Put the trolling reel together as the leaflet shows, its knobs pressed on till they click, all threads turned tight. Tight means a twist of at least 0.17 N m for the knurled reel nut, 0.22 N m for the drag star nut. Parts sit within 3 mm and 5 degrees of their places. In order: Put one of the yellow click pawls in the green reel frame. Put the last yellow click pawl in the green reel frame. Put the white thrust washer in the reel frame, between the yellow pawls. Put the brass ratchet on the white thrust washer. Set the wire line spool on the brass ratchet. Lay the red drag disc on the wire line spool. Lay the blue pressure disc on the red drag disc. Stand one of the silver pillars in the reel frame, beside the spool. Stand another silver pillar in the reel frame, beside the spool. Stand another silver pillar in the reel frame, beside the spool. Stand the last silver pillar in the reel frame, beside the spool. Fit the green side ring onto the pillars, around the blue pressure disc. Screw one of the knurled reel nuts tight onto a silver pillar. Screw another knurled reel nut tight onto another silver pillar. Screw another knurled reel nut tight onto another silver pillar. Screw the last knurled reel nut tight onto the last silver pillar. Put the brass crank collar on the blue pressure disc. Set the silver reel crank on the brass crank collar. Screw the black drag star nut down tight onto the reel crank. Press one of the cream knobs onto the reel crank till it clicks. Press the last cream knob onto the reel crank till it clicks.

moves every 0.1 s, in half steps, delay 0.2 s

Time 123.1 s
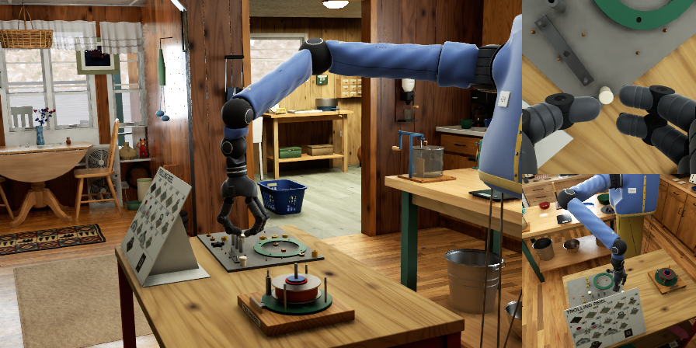C509 R482611676508600497591491459016t500480659i515518660m485518660e549479749

R485510580e517506534
R493516550
R499512520
hold
R502496499
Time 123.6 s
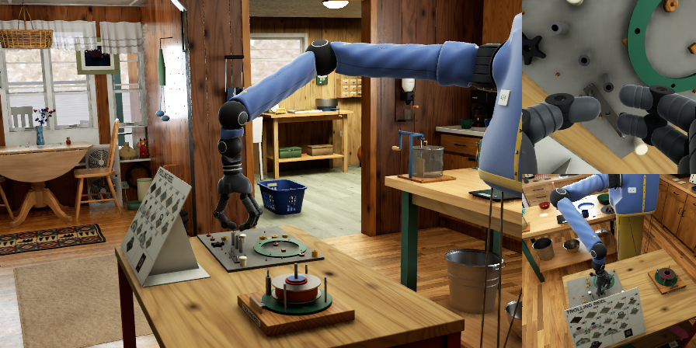C509 R478615698508600497591492459016t500480659i515518660m485518660e553480758

hold
hold
hold
R503520497
R503540497
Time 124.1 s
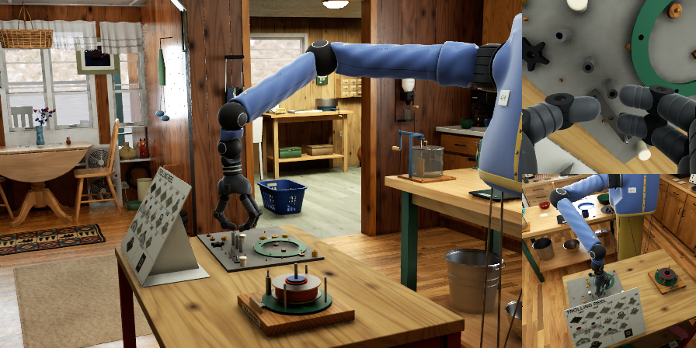C509 R478615698507600497591492459016t500480659i515518660m485518660e553480758

R503550497
R501540497
R504524499
hold
hold
